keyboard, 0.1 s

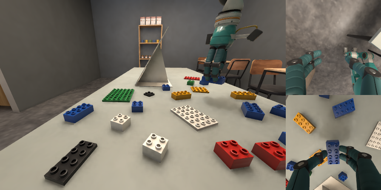R 247 67 372, 0 100 1, -76 1 -65, 27, tips 0 -23 145, 12 21 147, -12 21 147. L -457 -44 -34, 0 100 0, 91 0 42, 60, tips 0 39 145, 12 -38 147, -12 -38 147. Base. Camera 151, 0 35 94, 100 0 0

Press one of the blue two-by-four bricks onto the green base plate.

R> a1 f4 s8 x15
